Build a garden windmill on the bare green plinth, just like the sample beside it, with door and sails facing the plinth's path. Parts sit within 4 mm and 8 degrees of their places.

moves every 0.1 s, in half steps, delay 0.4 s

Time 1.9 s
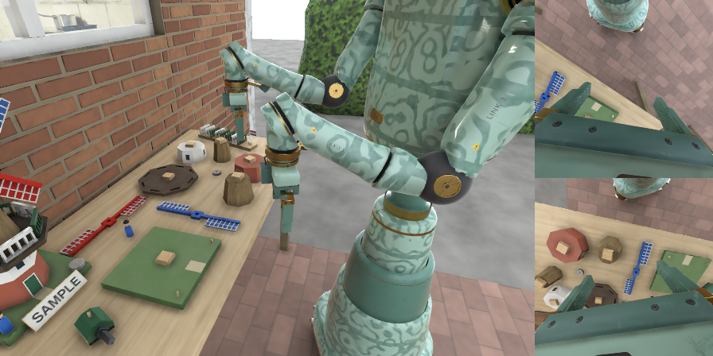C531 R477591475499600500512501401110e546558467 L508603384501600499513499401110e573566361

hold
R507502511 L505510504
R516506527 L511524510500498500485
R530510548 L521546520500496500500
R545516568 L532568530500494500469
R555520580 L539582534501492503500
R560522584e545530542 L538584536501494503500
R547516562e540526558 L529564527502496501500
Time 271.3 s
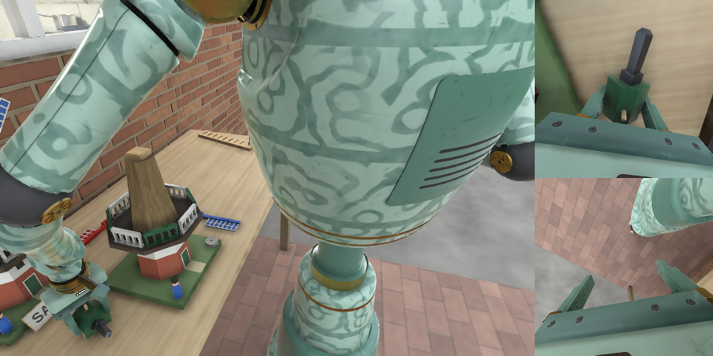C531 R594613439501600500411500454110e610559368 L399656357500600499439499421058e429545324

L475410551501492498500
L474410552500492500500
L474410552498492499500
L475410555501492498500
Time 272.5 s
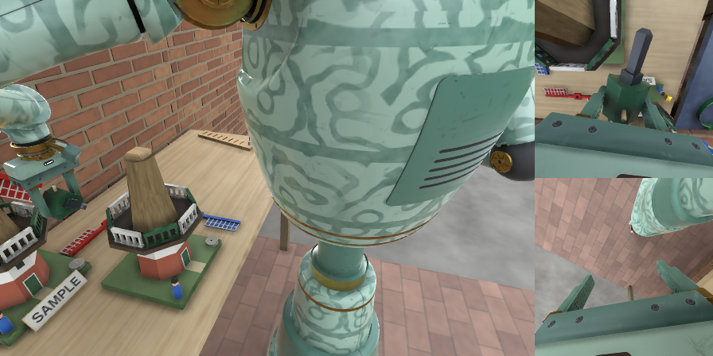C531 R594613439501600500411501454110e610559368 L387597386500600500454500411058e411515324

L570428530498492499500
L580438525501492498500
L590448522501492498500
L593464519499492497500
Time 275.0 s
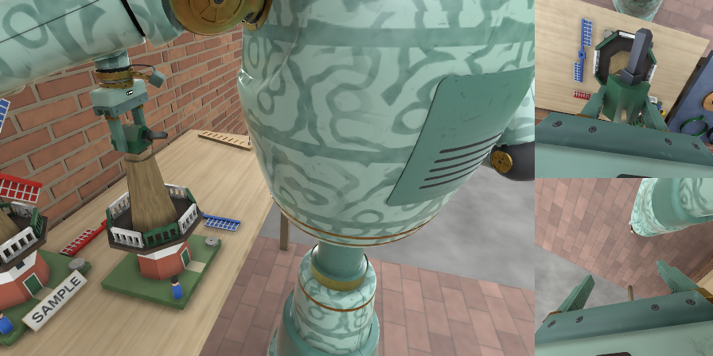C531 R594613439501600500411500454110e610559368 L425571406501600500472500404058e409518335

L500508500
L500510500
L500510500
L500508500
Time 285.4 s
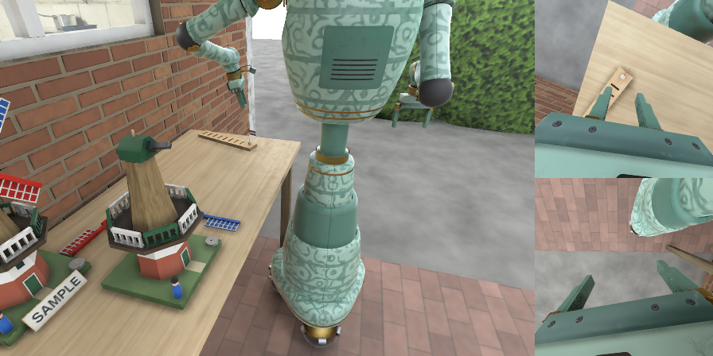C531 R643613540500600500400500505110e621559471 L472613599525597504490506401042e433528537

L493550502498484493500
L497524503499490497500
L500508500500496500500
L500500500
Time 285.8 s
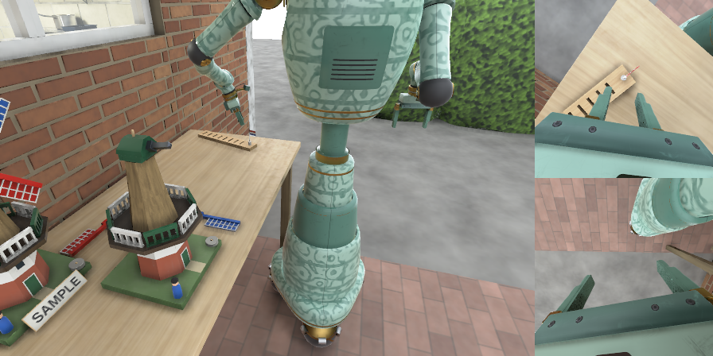C531 R643613540500600500400500505110e621559471 L469633600534594506514501401042e442541537

hold
hold
hold
hold
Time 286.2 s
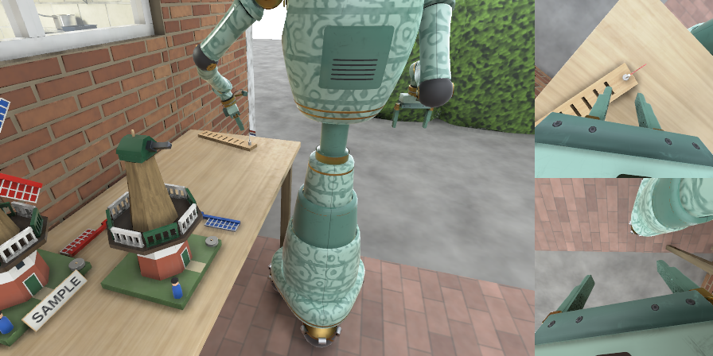C531 R643613540500600500400500505110e621559471 L468638600535593507519500402042e445545538

L508514501
L519530500
L525546502
L527558503499498502500
L526560504
L524556504499498502500
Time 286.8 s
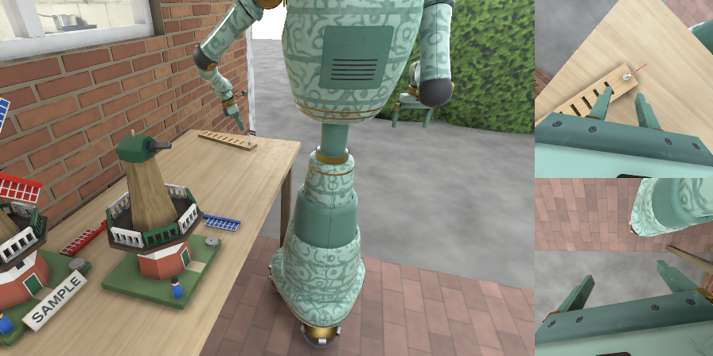C531 R643613540500600500400500505110e621559471 L469639600535593507519500402042e446546538

L518548504
L512534502
L508518501
hold
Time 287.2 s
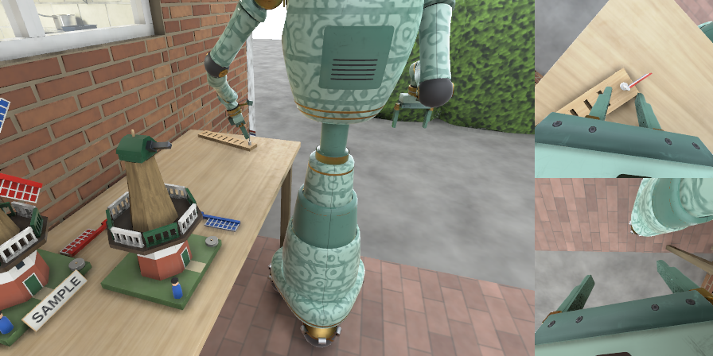C531 R643613540500600500400500505110e621559471 L474651601535593507520500402042e456553542

hold
L499498502500500500460
L500498500500500500460
L500498500500500500460
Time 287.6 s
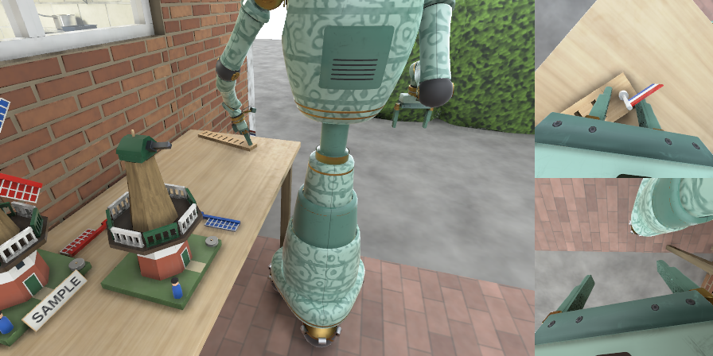C531 R643613540500600500400500505110e621559471 L478659601535594507521499402042e464557547

hold
hold
L500500500
hold
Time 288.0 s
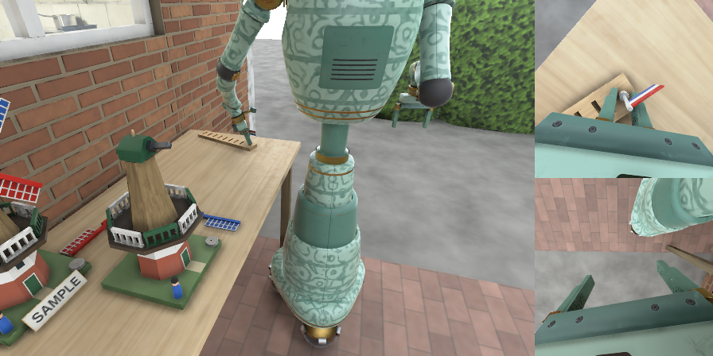C531 R643613540500600500400500505110e621559471 L478659601535594507521499402015e464556547

hold
L500486500
L500472500
L504466493
L515464482
L533460465
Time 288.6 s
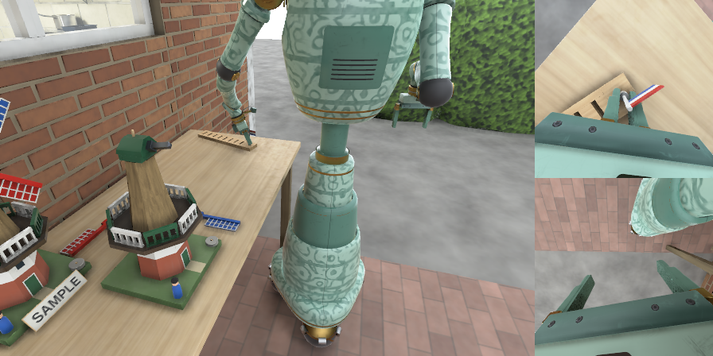C531 R643613540500600500400500505110e621559471 L478659601535594507521499402015e464556547

L546458450
L555458443
L559458438
L558460439
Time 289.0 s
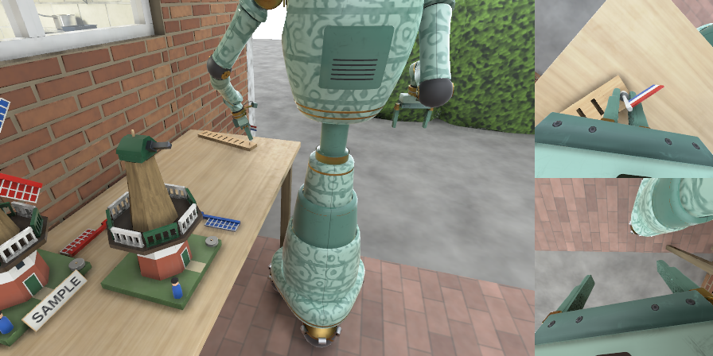C531 R643613540500600499400500505110e621559471 L480651599534594507521500402015e456554541

L555464444
L544474456
L529482470
L516490484
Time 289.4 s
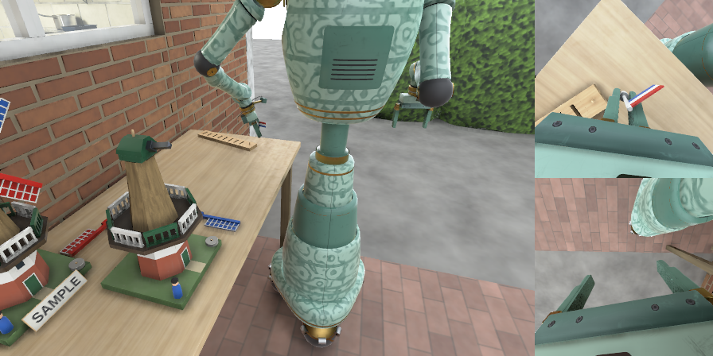C531 R643613540500600500400500505110e621559471 L492642586534594507521500402015e447549531

hold
hold
hold
B499499501
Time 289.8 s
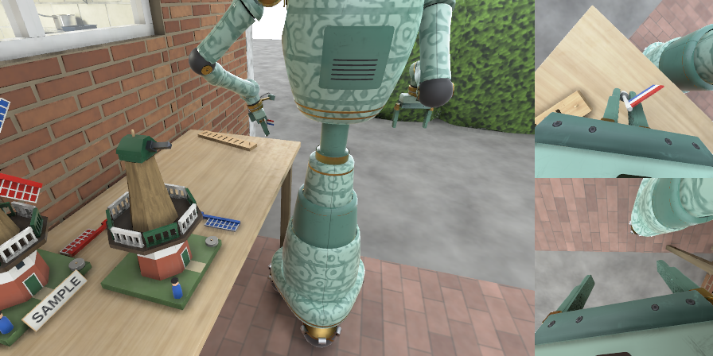C531 R643613540500600500400500505110e621559471 L500636578534594507521500402015e444546526

B496496505
B491492511
B487488518
B483484523
B479480528
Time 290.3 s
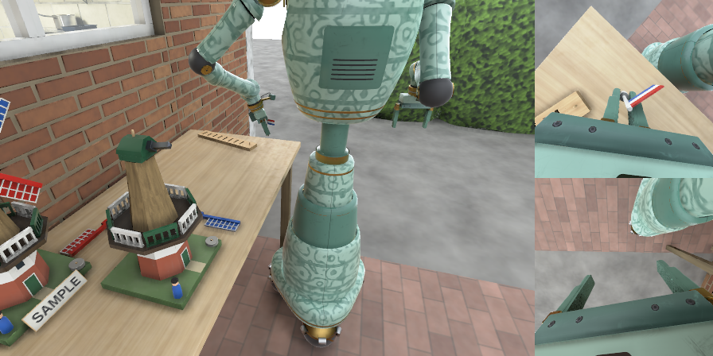C531 R643613540500600499400501505110e621559471 L500636578535594507521499402015e444546526

B475476533
B472473536
B469471540
B468469543
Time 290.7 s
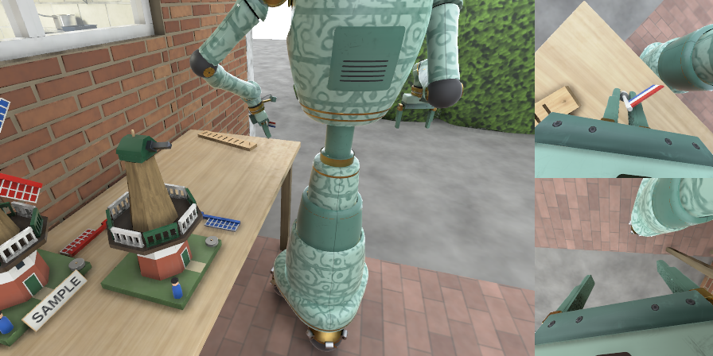C531 R646613538501600499400501500110e628559468 L501636569534594509525499403015e448546514

L500500500 B467467544
B465466545
B465467546
B467467545
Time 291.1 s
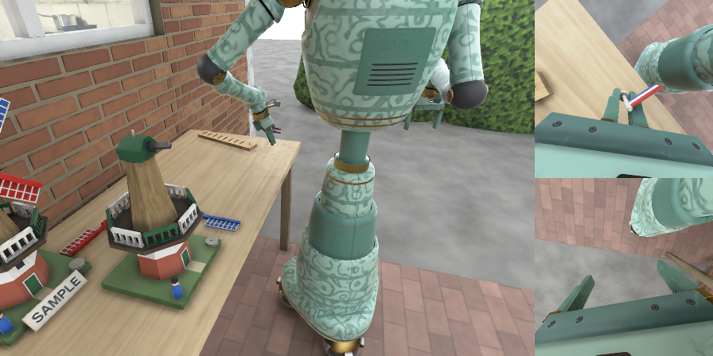C531 R654613535501600500401501490110e643559463 L506636550533594512536499407015e460546489

B467468543
B469470541
B472473538
B474475534
